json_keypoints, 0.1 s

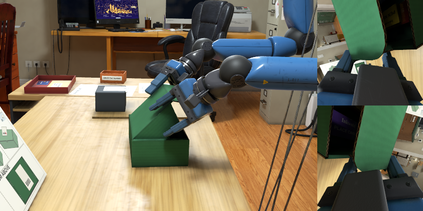R 480 -104 127, 69 39 -61, 44 44 78, 64. L 474 109 126, 71 -35 -61, -47 41 -78, 64. Base. Camera 542 1072 421, -6 -96 -26, -100 5 2
{"right": {"points": [397.8, -150.2, 200.1, 461.7, -122.1, 93.8, 499.2, -85.0, 159.6]}, "left": {"points": [388.9, 150.7, 199.3, 454.2, 126.2, 93.1, 493.6, 91.5, 158.3]}, "base": [0.0, 0.0, 0.000]}

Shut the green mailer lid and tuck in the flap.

{"right": {"points": [393.9, -153.2, 194.0, 456.5, -123.5, 87.5, 496.1, -89.4, 153.4]}, "left": {"points": [385.7, 152.7, 189.5, 449.9, 126.9, 82.8, 491.1, 94.8, 148.2]}, "base": [-0.2, 0.0, 0.000]}
